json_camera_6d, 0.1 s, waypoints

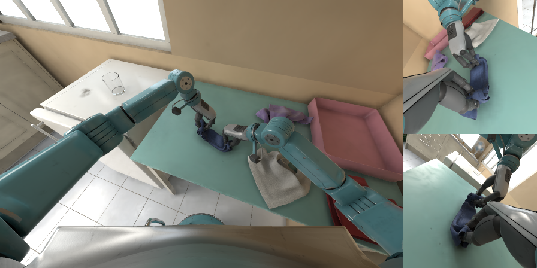R 110 39 569, -9 51 86, -73 -61 29, 0, tips 15 36 125, 22 49 125, 4 50 126. L 7 -31 589, -16 56 81, -99 -14 -9, 7, tips 16 -33 125, 22 -55 126, 3 -55 125. Base. Head 0 55. Camera 1334, 0 -57 -82
{"right": {"position": [0.110, 0.039, 0.569], "rotation": [-0.674, 0.602, -0.427, -0.733, -0.614, 0.292], "gripper": 0.000, "thumb": [0.015, 0.036, 0.125], "index": [0.022, 0.049, 0.125], "middle": [0.004, 0.050, 0.126]}, "left": {"position": [0.007, -0.031, 0.589], "rotation": [-0.063, 0.813, -0.578, -0.986, -0.141, -0.091], "gripper": 0.007, "thumb": [0.016, -0.033, 0.125], "index": [0.022, -0.055, 0.126], "middle": [0.003, -0.055, 0.125]}, "base": [0.000, 0.000, 0.000], "head": [0.000, 0.959]}

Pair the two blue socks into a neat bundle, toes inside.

{"right": {"position": [0.110, 0.039, 0.569], "rotation": [-0.675, 0.603, -0.427, -0.733, -0.614, 0.292], "gripper": 0.000, "thumb": [0.018, 0.059, 0.116], "index": [0.019, 0.035, 0.119], "middle": [0.005, 0.042, 0.122]}, "left": {"position": [0.016, -0.022, 0.599], "rotation": [-0.149, 0.807, -0.571, -0.960, -0.256, -0.112], "gripper": 0.000, "thumb": [0.017, -0.053, 0.118], "index": [0.020, -0.044, 0.121], "middle": [0.004, -0.049, 0.123]}, "base": [0.000, 0.000, -0.001], "head": [-0.008, 0.951]}
